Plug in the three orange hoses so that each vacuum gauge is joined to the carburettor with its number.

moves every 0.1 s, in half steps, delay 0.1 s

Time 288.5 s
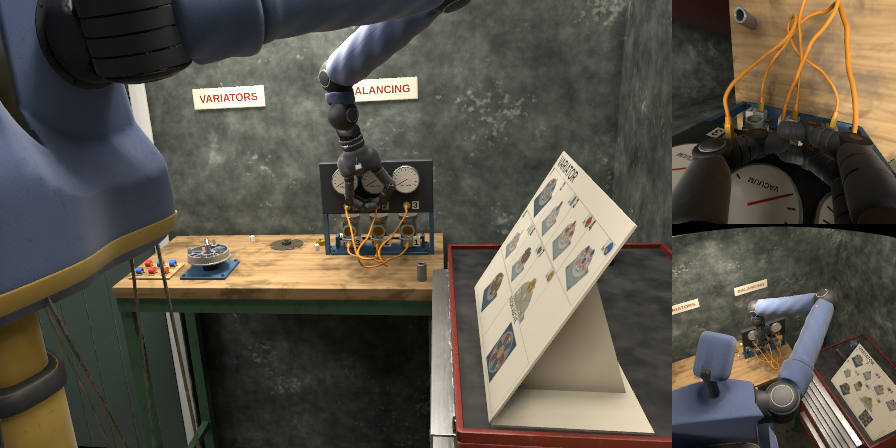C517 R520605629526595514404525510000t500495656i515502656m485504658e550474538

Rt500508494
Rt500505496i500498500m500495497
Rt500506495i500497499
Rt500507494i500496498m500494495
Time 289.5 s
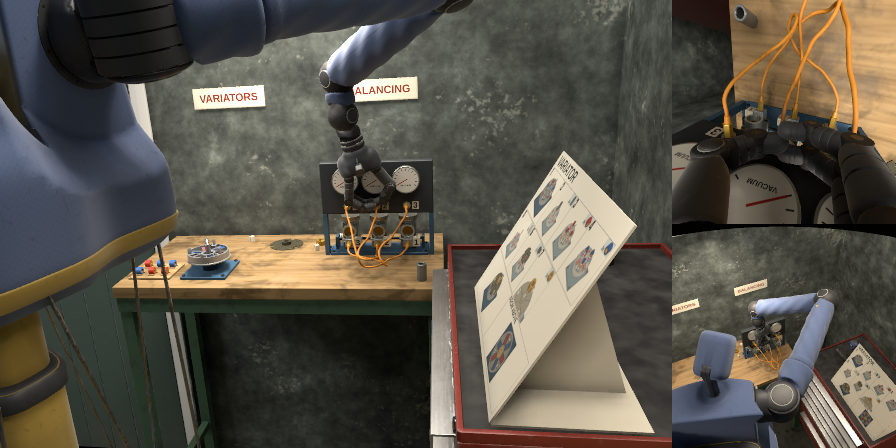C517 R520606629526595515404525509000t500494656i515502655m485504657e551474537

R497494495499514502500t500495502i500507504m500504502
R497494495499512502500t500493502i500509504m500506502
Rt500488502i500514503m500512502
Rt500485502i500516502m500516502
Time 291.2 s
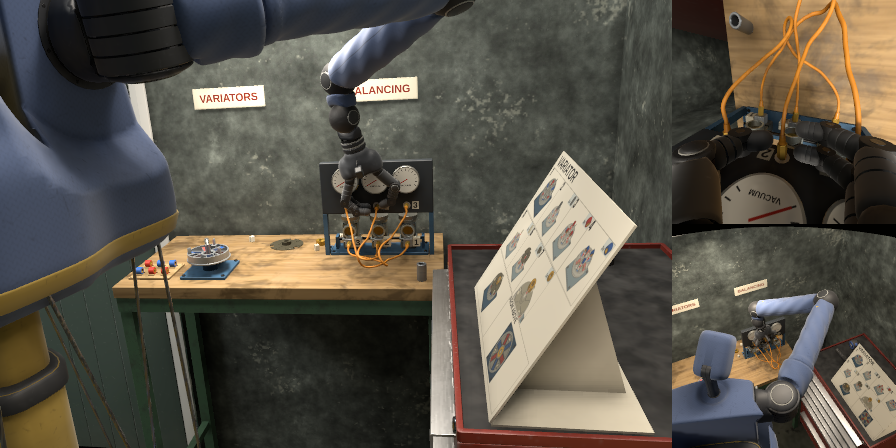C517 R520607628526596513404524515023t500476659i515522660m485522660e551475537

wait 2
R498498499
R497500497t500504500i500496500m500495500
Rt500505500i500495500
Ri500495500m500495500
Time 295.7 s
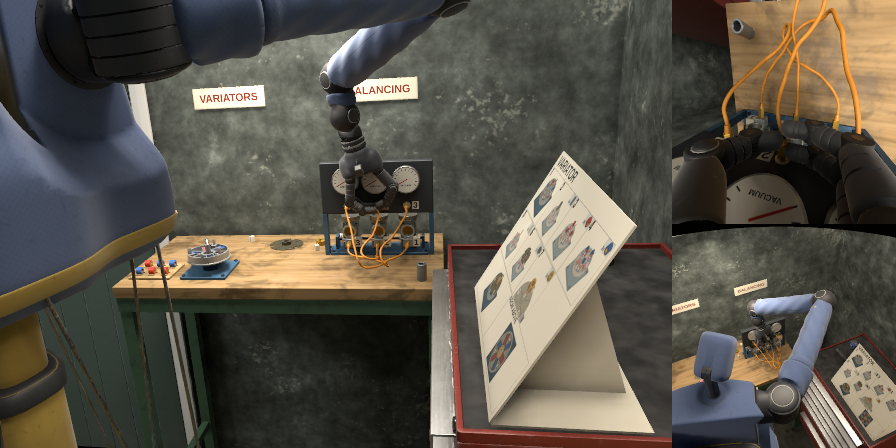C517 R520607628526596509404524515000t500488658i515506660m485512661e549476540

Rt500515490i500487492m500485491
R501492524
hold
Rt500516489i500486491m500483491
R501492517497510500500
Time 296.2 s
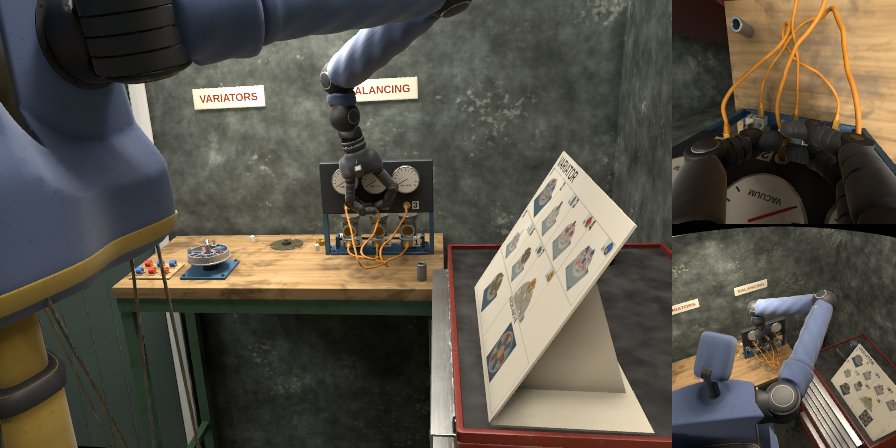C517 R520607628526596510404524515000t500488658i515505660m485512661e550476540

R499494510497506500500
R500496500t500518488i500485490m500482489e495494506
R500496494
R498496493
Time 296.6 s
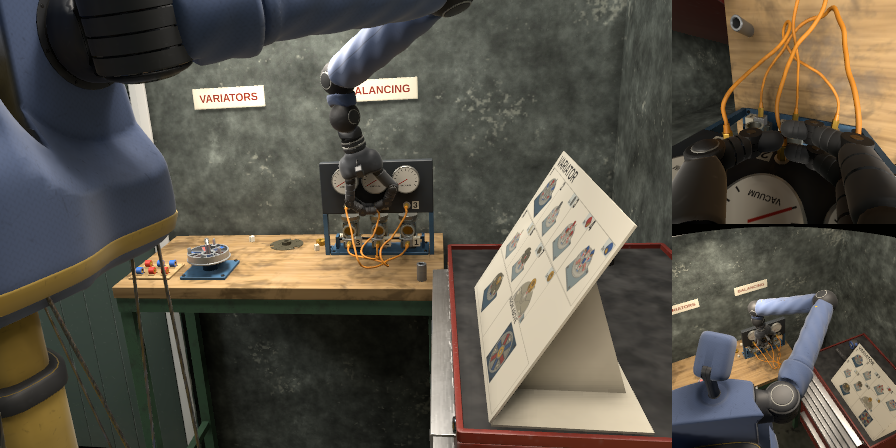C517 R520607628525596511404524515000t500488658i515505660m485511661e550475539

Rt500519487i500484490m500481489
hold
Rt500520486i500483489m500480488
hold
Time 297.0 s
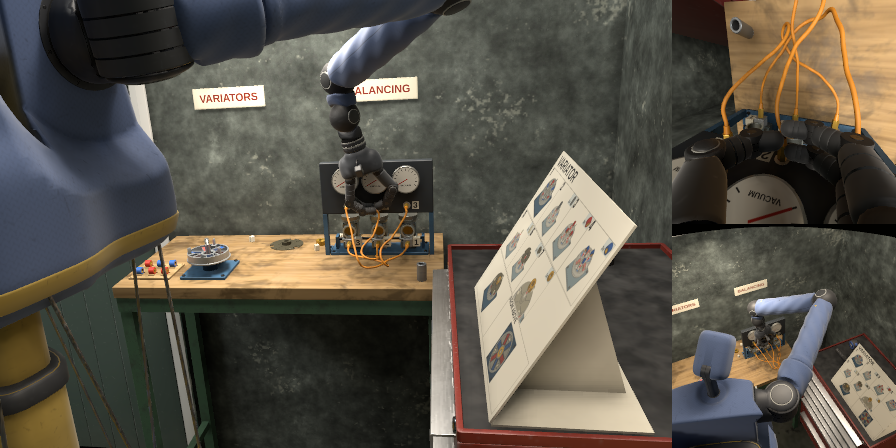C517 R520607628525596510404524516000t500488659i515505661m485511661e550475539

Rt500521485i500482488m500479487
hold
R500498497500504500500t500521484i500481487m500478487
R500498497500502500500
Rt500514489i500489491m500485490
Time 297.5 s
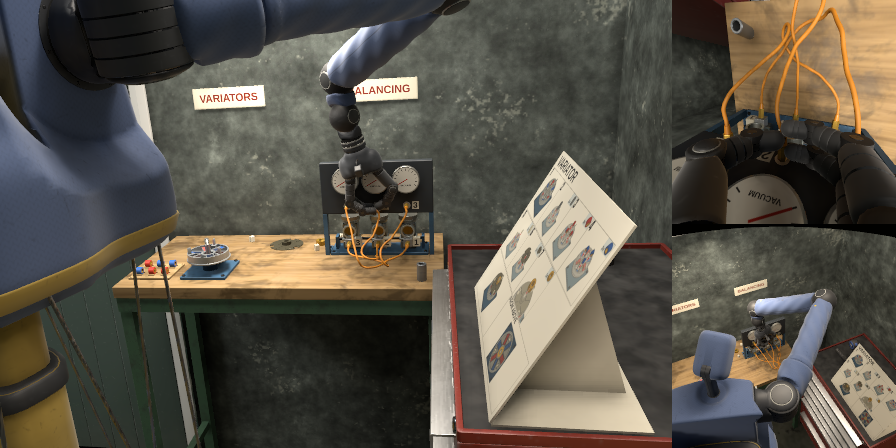C517 R520607628526596510404524516000t500489659i515506661m485512661e550475539

R500498497t500500496i500504497m500499496
Rt500490500i500515499m500509498
Rt500488501i500516500m500511499
Rt500489502i500513501m500510501
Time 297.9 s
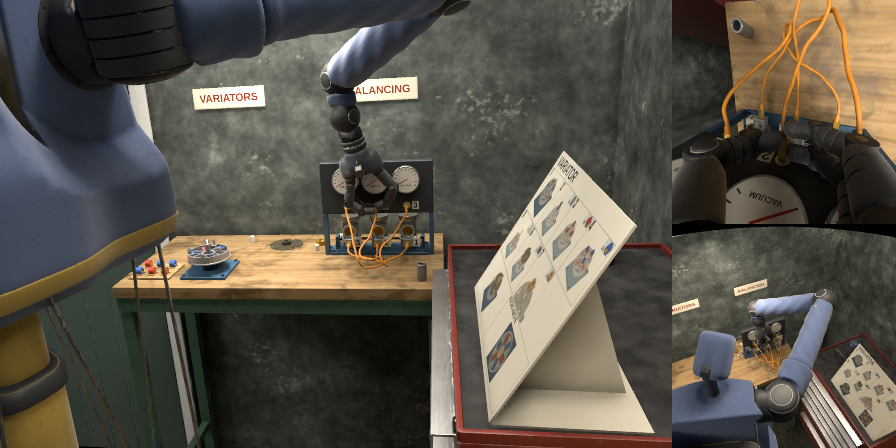C517 R521607627526596510404524516004t500486657i515511659m485514659e550475538

R496496502t500495501i500505501m500507501
Rt500499500i500501500m500505500
Rm500503500
hold
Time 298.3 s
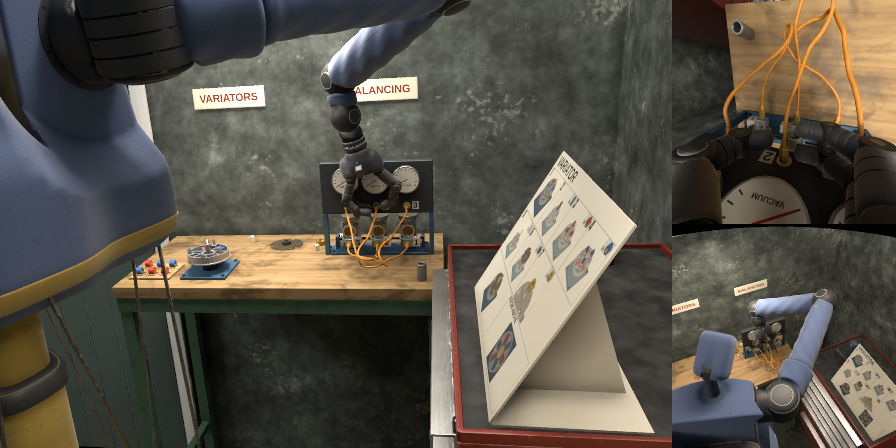C517 R521607627526596509404524516025t500476659i515522660m485524660e550475539

Rm500500501
Rm500499500
hold
R496492499m500498500
R489472491505500507500
R483448483512498513500m500498500
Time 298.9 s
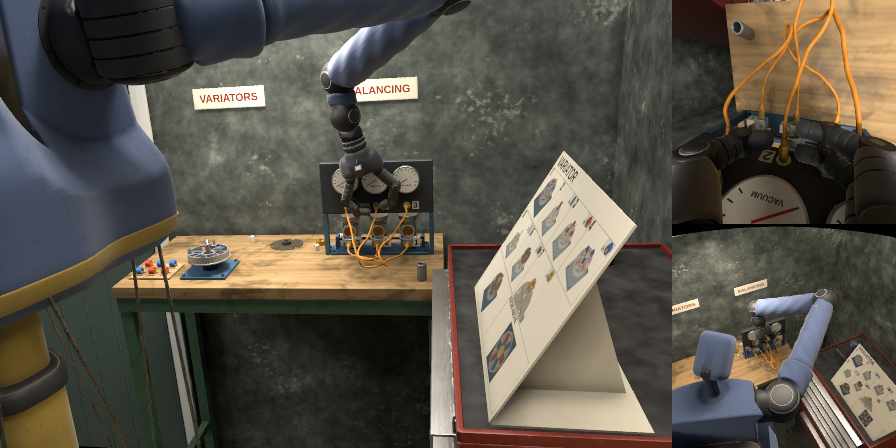C517 R520606627525596510404523516024t500477659i515522660m485523660e550475539

R482426472521496512500
R480412468525494511500e549472395
R482414469515484504500e532466422
R484420479501474498500e512464458
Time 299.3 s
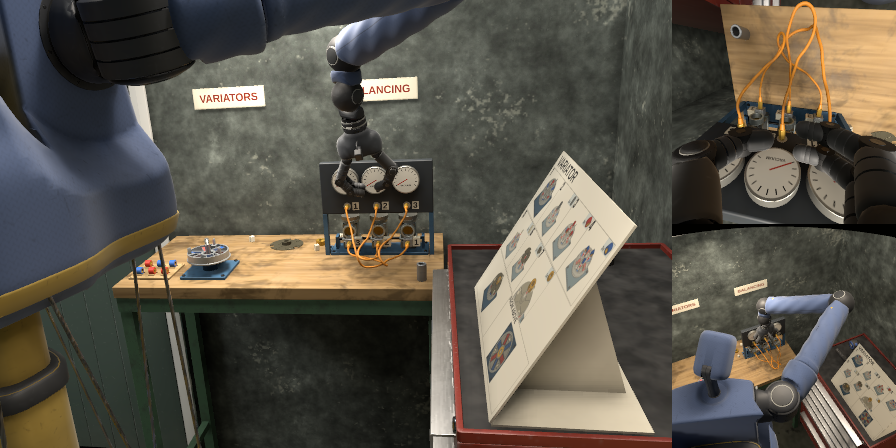C517 R517590622516595525402513514023t500477659i515522660m485522660e560469520

R484426484493468496500e502462476
R483428483491466495500e499458476
R481428482488466498500
R481432479484468500500
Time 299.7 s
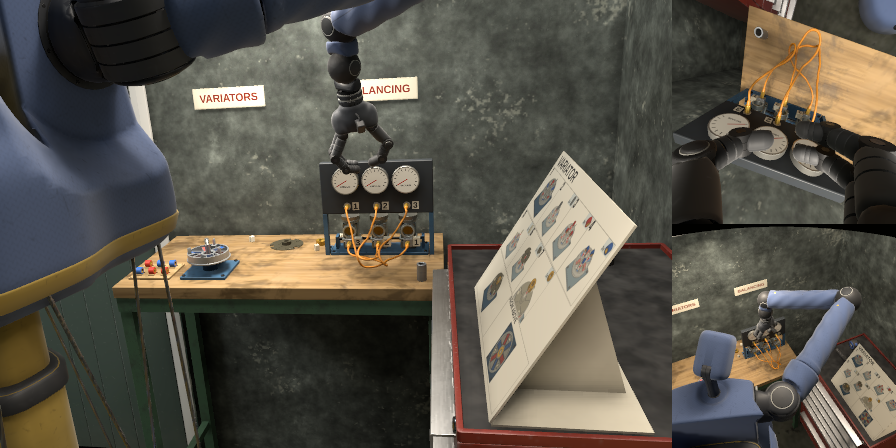C517 R513574618513596525402516489023t500477659i515522660m485522660e561459513

R480438483481472505500
R479446488478474508500e487464510
R478452489477476512500e479452516
R479452490476476513500e475446518
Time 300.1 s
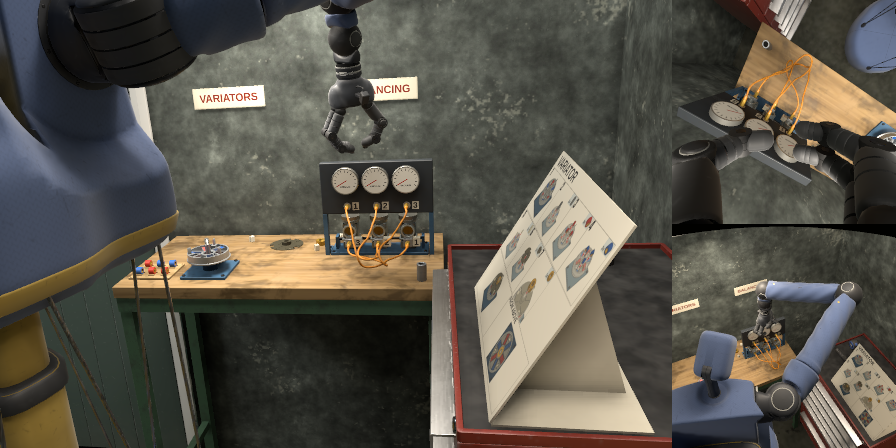C517 R510562614505599514406509466023t500477659i515522660m485522660e559451512

R479452490476476516500e475456521
R481454489477478518500e475458521
R482456490479478519500e471454522
R482458490479478522500e472464527
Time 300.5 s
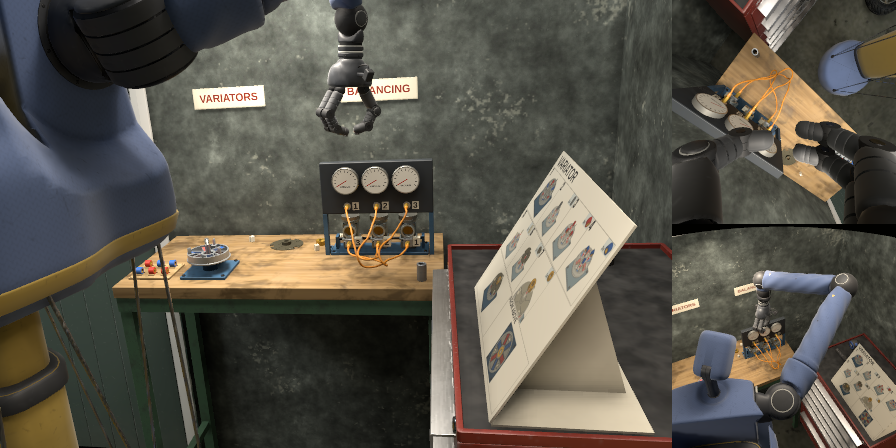C517 R505552611491600496414491450023t500477659i515522660m485522660e553439515

R481460492481480523500e476478529
R482462493481482523500e471474531
R485468493483484520500e466466531
R488474495489488517500e472476527
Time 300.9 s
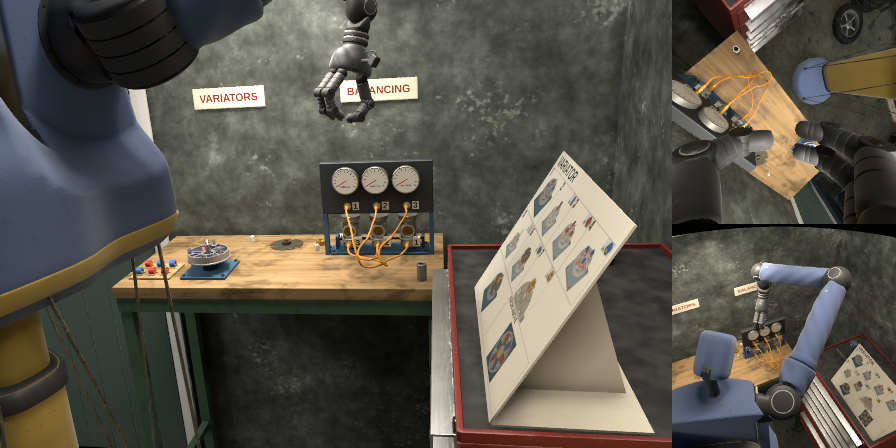C517 R502544609476595480426469440023t500477659i515522660m485522660e547431521

R493484496
hold
hold
hold
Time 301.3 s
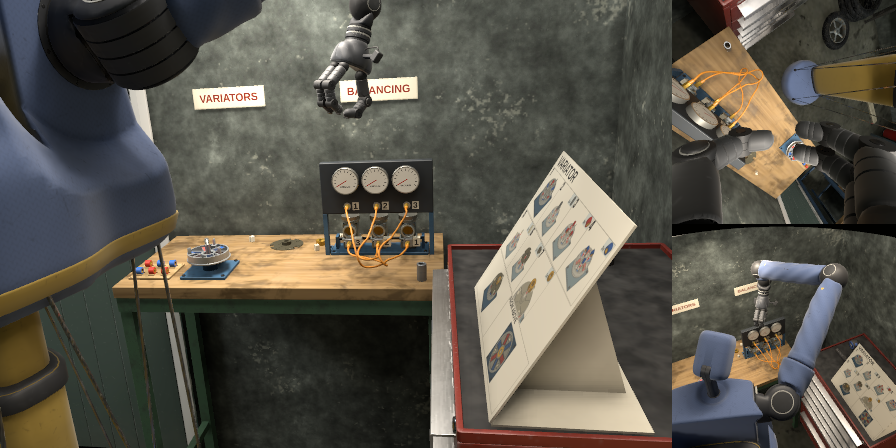C517 R501541608472593476430463439023t500477659i515522660m485522660e544428523

hold
hold
R493498499
hold
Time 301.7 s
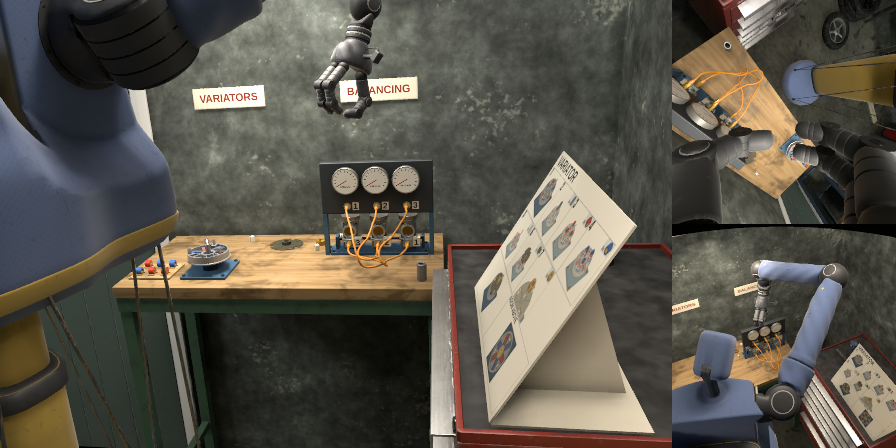C517 R501541608472593476430463439023t500477659i515522660m485522660e543428523

hold
hold
B500499497
B502498490
B504496480
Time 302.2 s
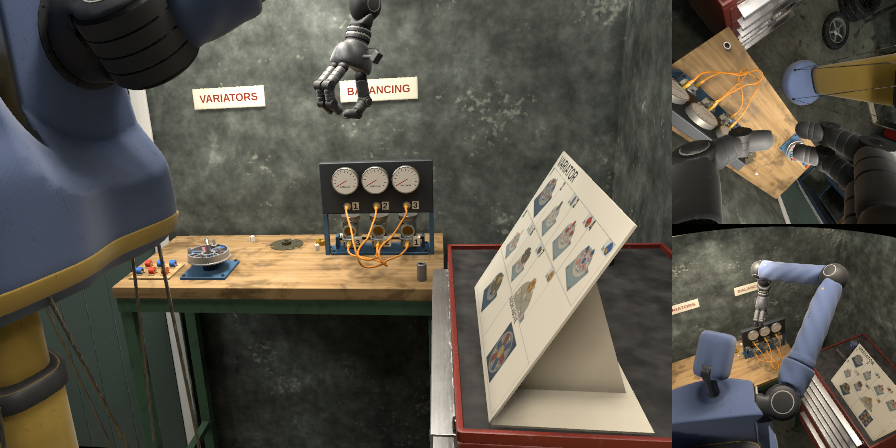C517 R501541608472593476430463439023t500477659i515522660m485522660e544428523

B506494470
B508491460
B510489451
B511487443
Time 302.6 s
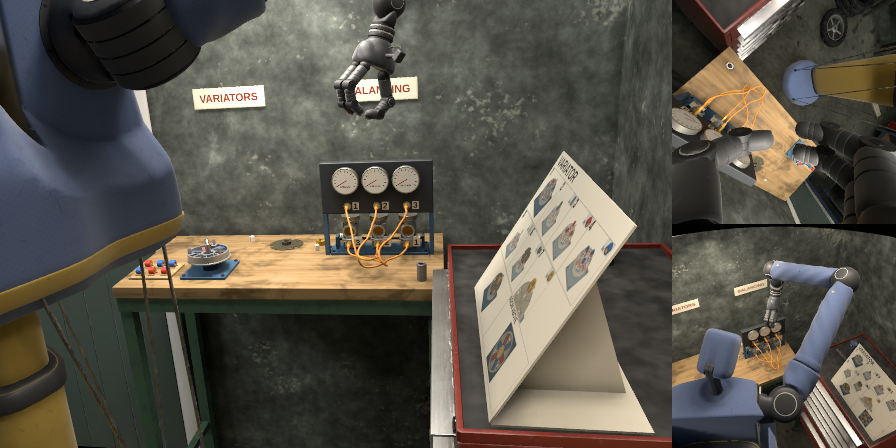C517 R516541597470593478425463446023t500477659i515522660m485522660e551428508

R496498500 B513486437
B514485431
B514483426
B515482424
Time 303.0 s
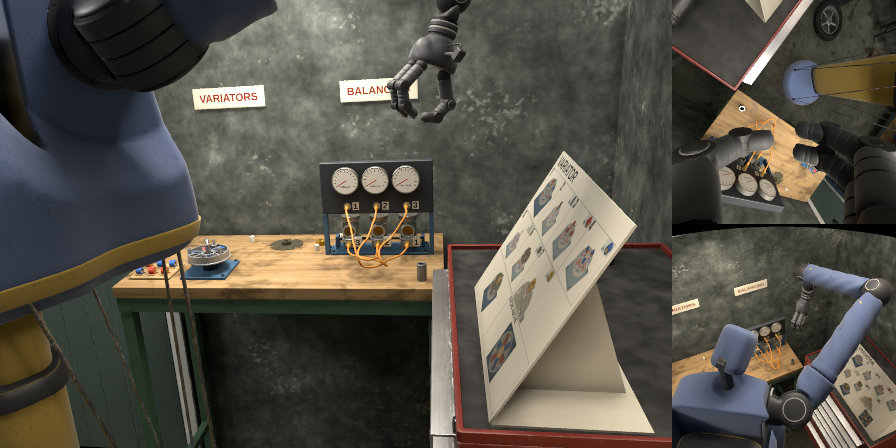C517 R545541569466593485416463461023t500477659i515522660m485522660e563428475

B515482423
B515483423
B514483424
R493496503498500500500 B514484427
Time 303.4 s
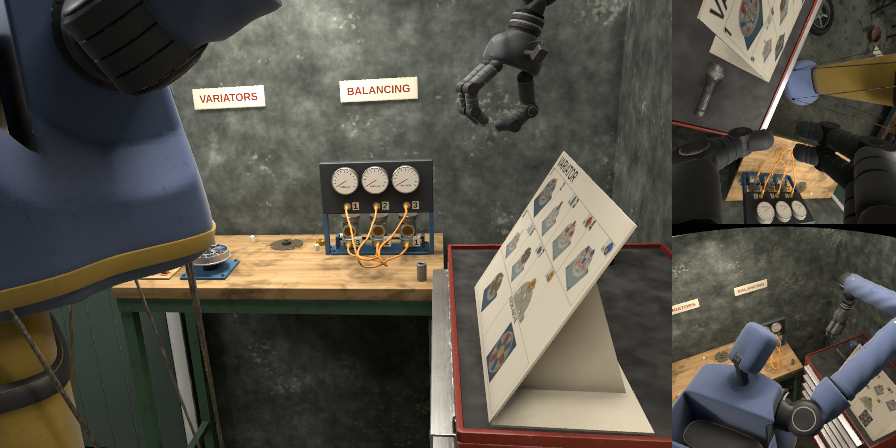C517 R573541527463593493409463482023t500477659i515522660m485522660e567428432

B513485433
B512486438
B511487445
B509490454
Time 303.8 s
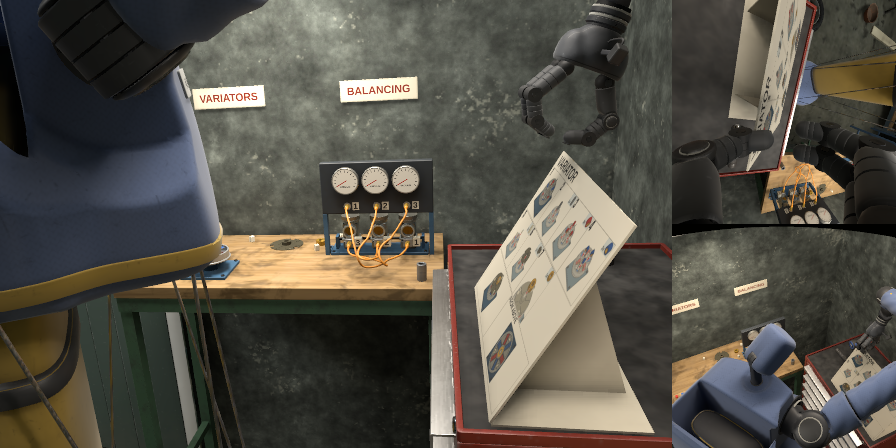C517 R588541485462593501407462502023t500477659i515522660m485522660e563428394

B507492463
B506494472
B504496483
B501499493
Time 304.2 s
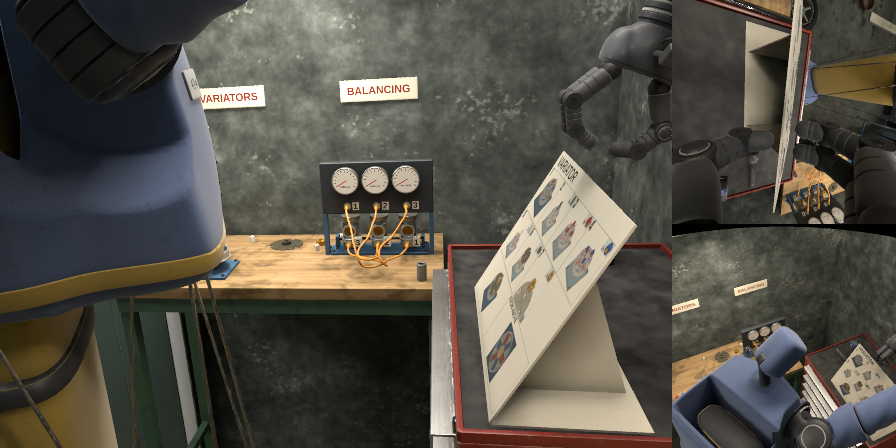C517 R593541461463593505408462513023t500477659i515522660m485522660e557428373

hold
hold
hold
hold
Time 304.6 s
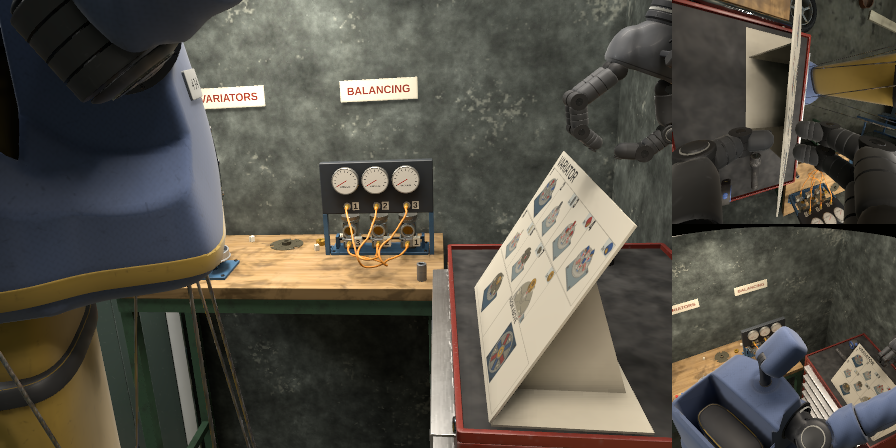C517 R593541459463593506408462514023t500477659i515522660m485522660e556428371

R488518492501500508500
R478538488502500514500
R476544490502500514500
R477540494502500510500
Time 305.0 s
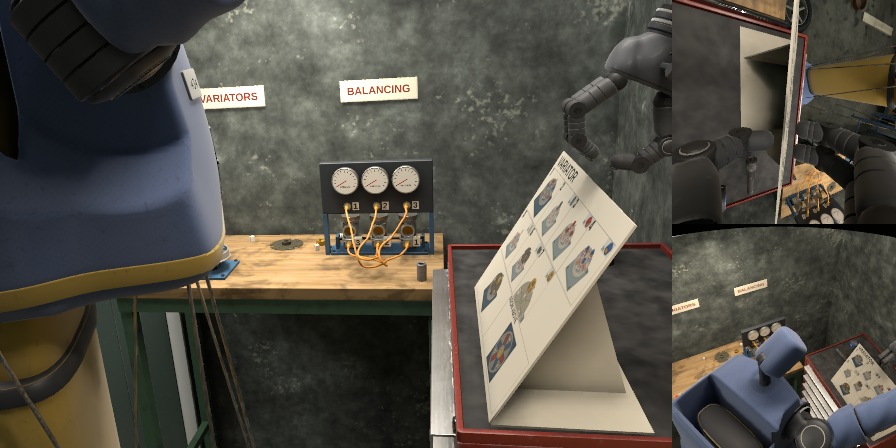C517 R591546457458590506411457514023t500477659i515522660m485522660e558431370

R474538500501500506500
R472534505
R474532504
R480526503
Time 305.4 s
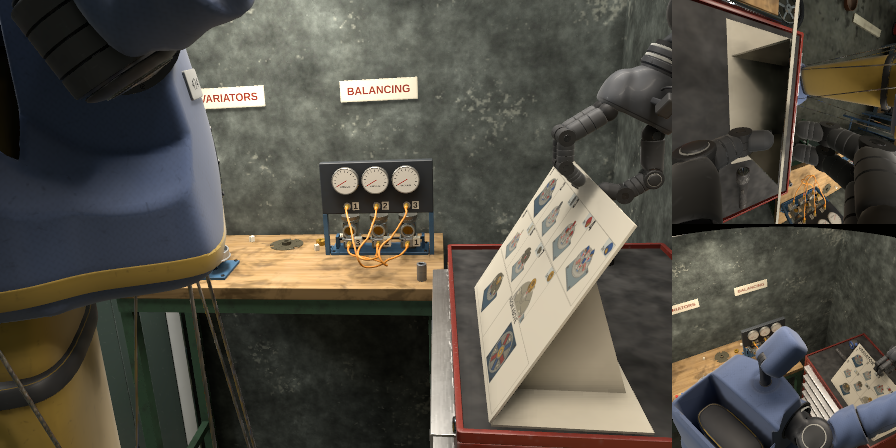C517 R586555456453588507413453513023t500477659i515522660m485522660e560438368

R489514504
hold
hold
Rt500504500i500496500m500496500
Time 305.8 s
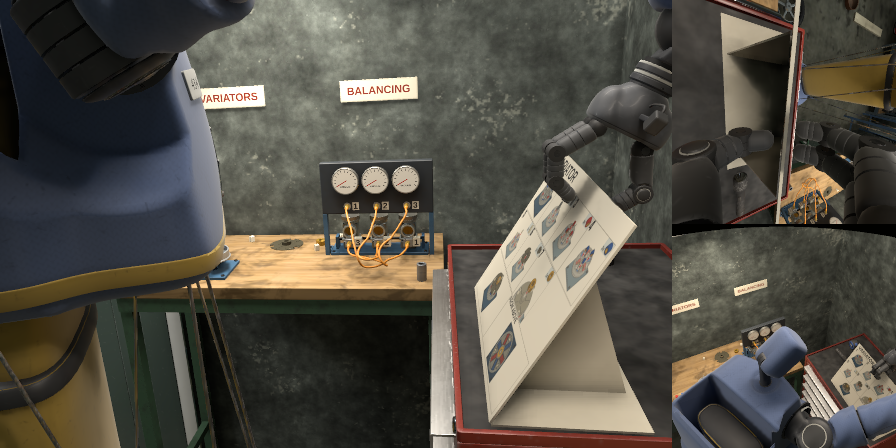C517 R584559456453588507413453513023t500477659i515522660m485522660e561441367

Rt500505500i500495500m500495500
Ri500495500m500495500
Rt500504500i500495500m500495500
Rt500503500i500495500m500495500
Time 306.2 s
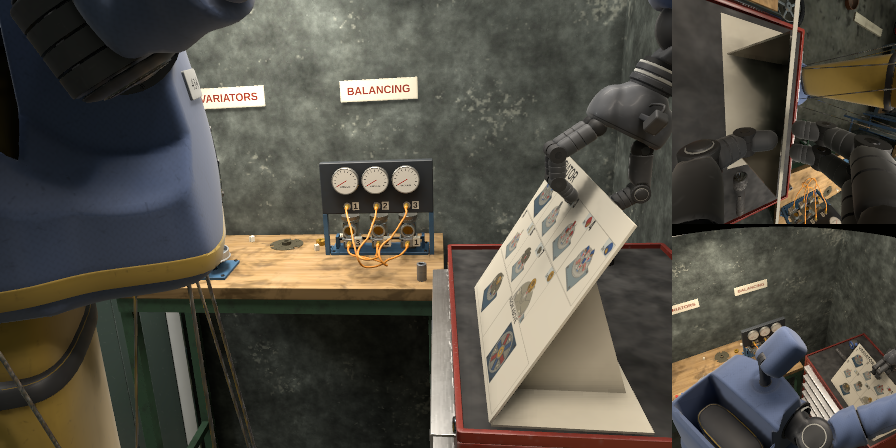C517 R584559456453588507413453513014t500481659i515517660m485517660e561441367

Rt500503500i500495500m500495500
Rt500504500i500495500m500495500
Rt500504500i500495500m500495500
Rt500504500i500495500m500495500
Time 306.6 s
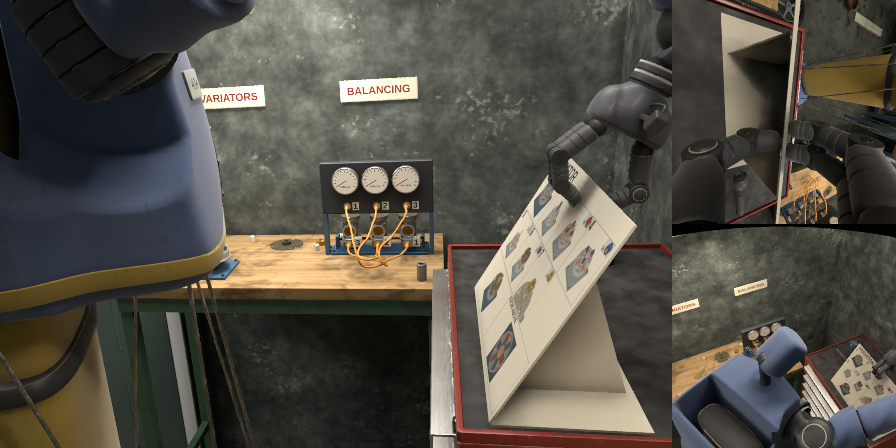C517 R584559456453588507413453513004t500485659i515512660m485511660e561441367

Rt500504500i500500499m500500499
Rt500501499i500498499m500498499
Rt500505496i500495497m500495497
Rt500509493i500490495m500491495
Rt500510493i500490495m500490495
Rt500511493
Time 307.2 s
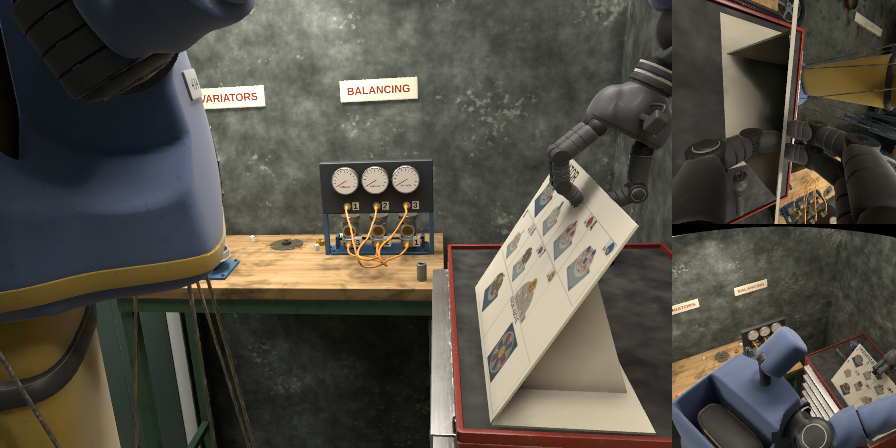C517 R584559456453588507413453513000t500488658i515509660m485508659e561441367

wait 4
R496496501
Re500498500
hold
hold
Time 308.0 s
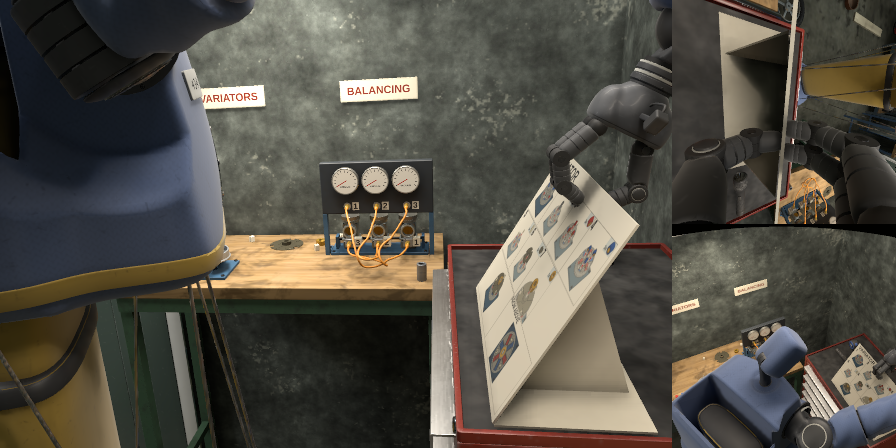C517 R584559456453588507413453513000t500488658i515509659m485508659e561441367

R498474502501500504500
R498448500501500508500e494474513
R487436498502496510500
R471438495502490512500
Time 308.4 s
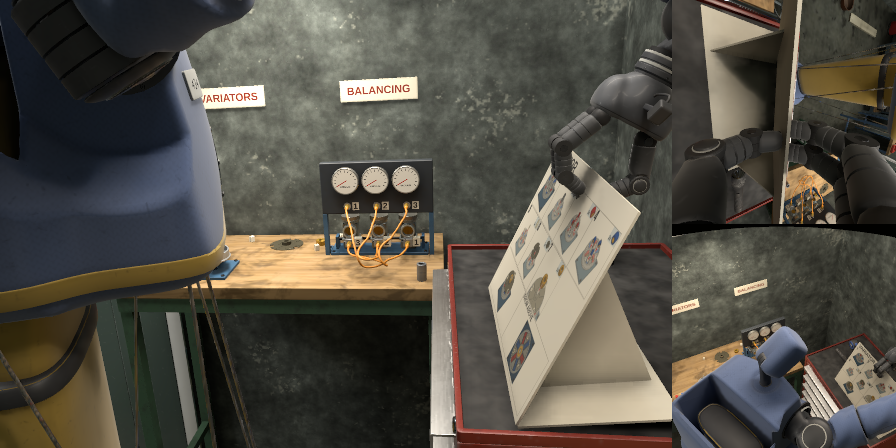C517 R584554456451587508414450513000t500488658i515509660m485509660e560438368

R445458487501480508500
R423480479501472504500
R410490475498468502500e486472502
R411492477498468500500e485464507
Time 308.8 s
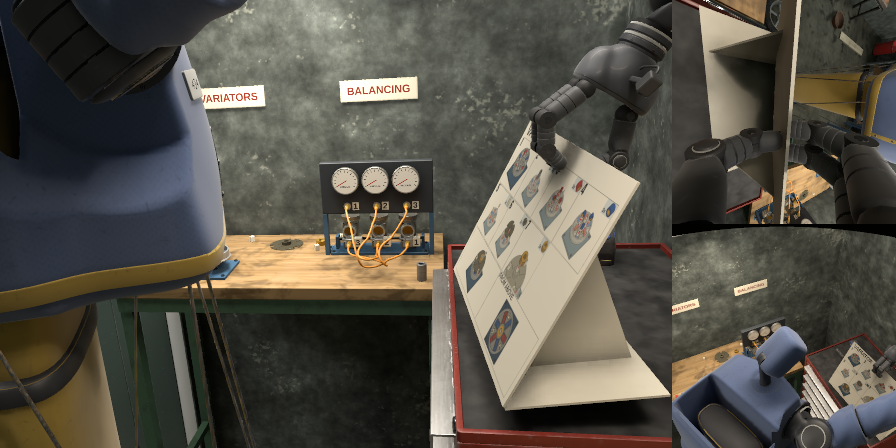C517 R573545453446584502416446501000t500488658i515509660m485509660e556431367

R411492479498468502500e479446518
R411492477498468502500e477446518
R413492478500468502500e481464507
R417492478500470502500e486476502
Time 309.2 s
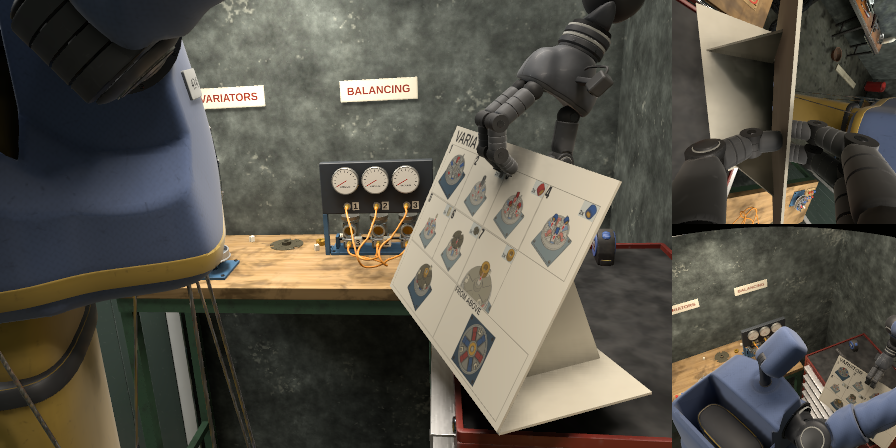C517 R554544447447584488418446481000t500488658i515509660m485509660e551420368

R434492483500476502500e490484502
R456492489500484500500e494490503
R477496496e499496504
R490498502498498502500e503502504
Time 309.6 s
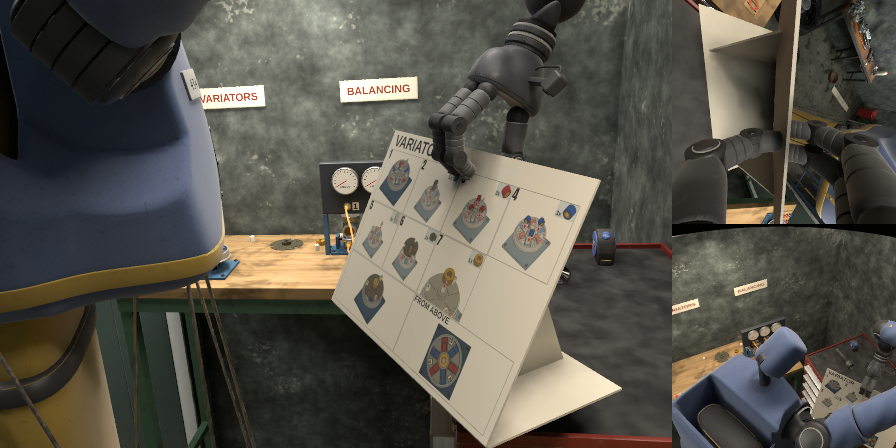C517 R540543442451584479423446466000t500488658i515509660m485509660e548416368

Re503504504
R498496502
Rm500490494
B499501505
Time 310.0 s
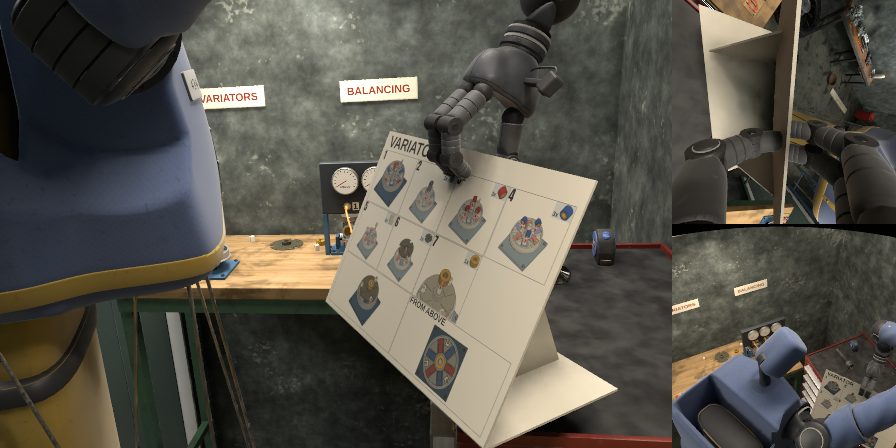C517 R539543442450584478424446465000t500488658i515509660m485509660e548416369

B497503515
B495505525
B493507535
B491509545
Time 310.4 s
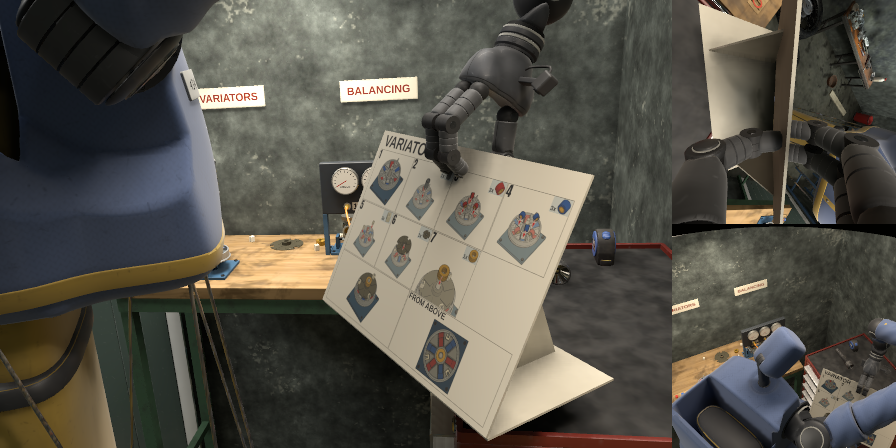C517 R538543448451584476425446462000t500488658i515509660m485508660e551416376

B489511553
B487512560
B486513566
B485514571
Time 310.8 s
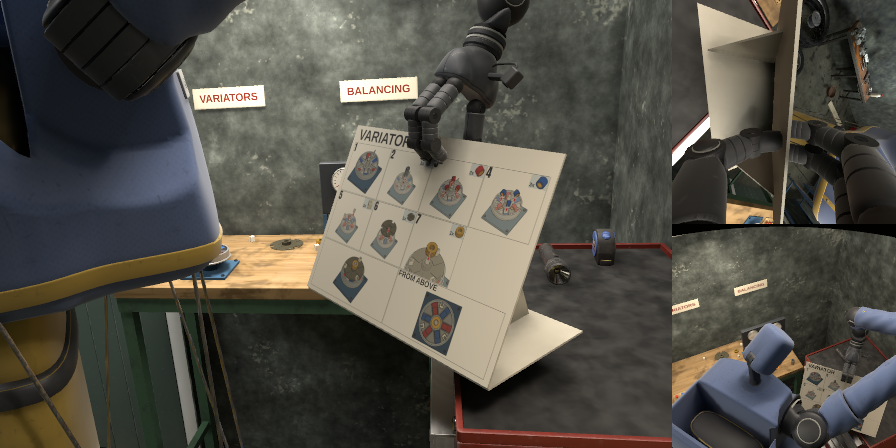C517 R534543473456584468432445451000t500488658i515509660m485509660e558416403

B485515575
B484515577
B484515578
B484515577
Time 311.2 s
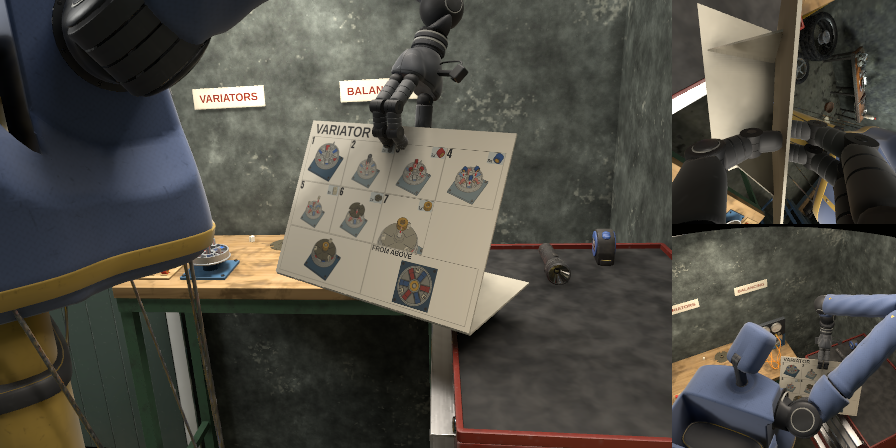C517 R522543506464584459445445437000t500488658i515509660m485509660e561416443

B484515574
B485514570
B487513565
B488512558
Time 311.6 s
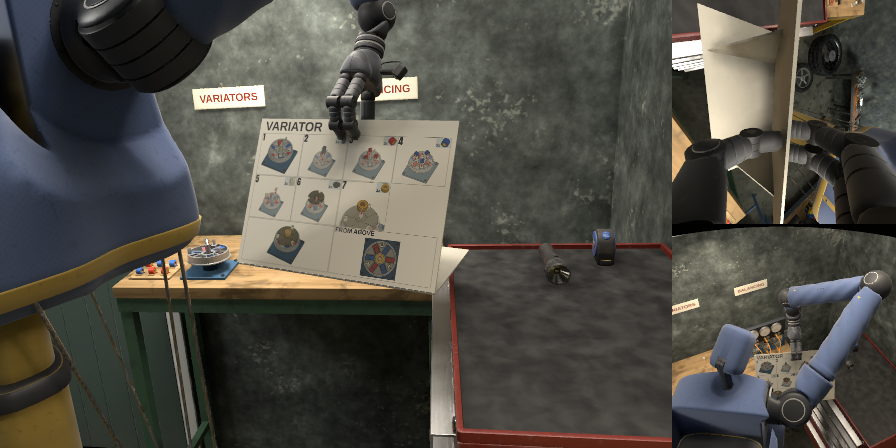C517 R502543535475584452461445426000t500488658i515509660m485508660e554416483

Rt500510494i500491494m500490493 B490510550
B492508542
B493507533
B495505522
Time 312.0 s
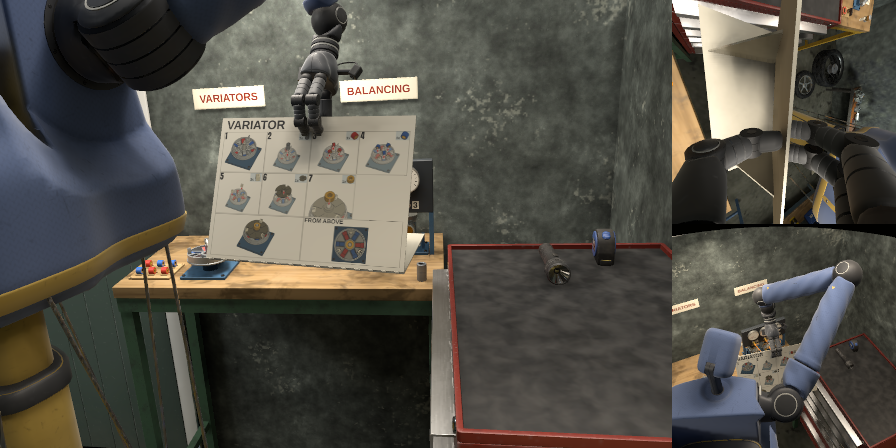C517 R485543552483584448474445420000t500488658i515509660m485508660e545416509

B498502511
hold
hold
hold
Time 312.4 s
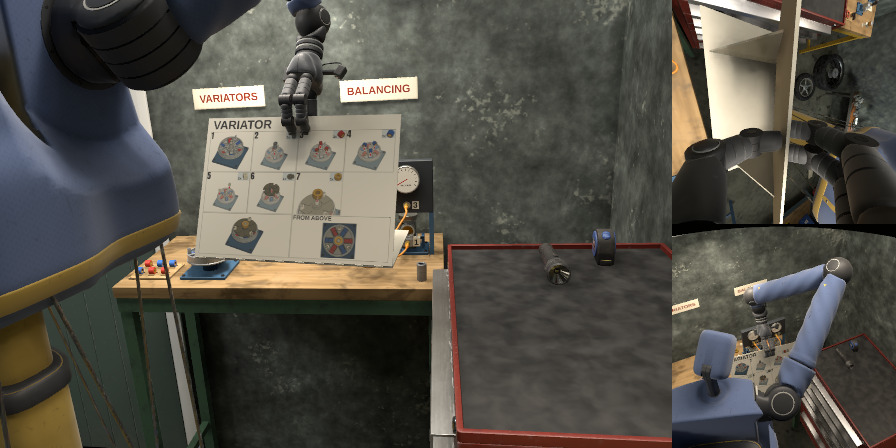C517 R480543556485584448477445419000t500488658i515509660m485508660e542416516

hold
hold
R492524504497504500500
R492554509497508500500
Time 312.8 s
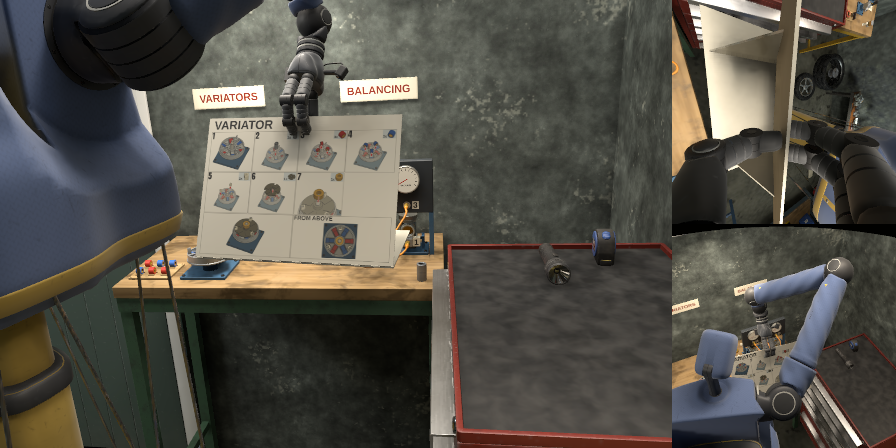C517 R480543556485584448477445419000t500488658i515509660m485508660e541416516

R491574514496510502500
R490584515496512502500e516564540
R489588517497512500500e515570541
R487584518497512500500e515568538
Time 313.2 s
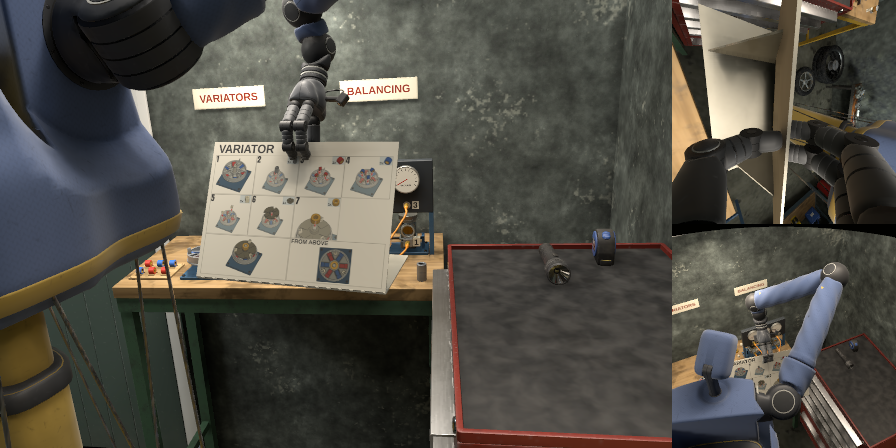C517 R478559559480582446472443423000t500488658i515509660m485508660e545428525

R491570529499510502500e512568536
R498552540500506500500e513574532
R501534548e502556533
R505522556e485528540
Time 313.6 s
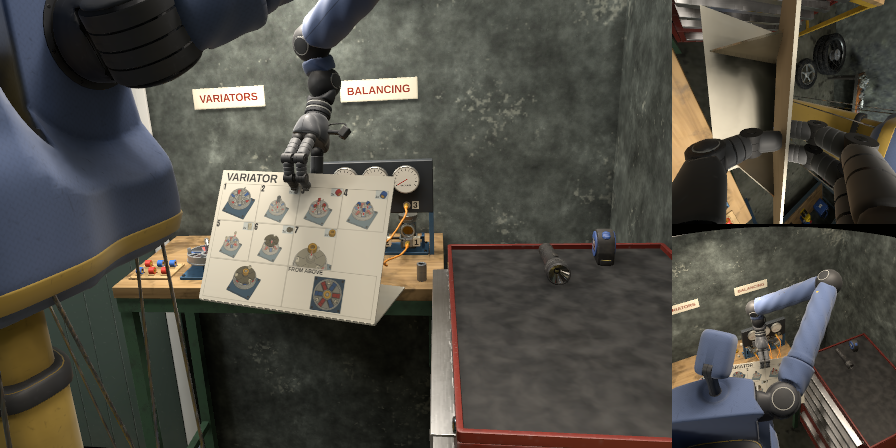C517 R477576566476581446467441427000t500488658i515509660m485508660e547444534

R505512559e477514543
R505506559e474506541
R504504558e471504541
R507502558e469500540
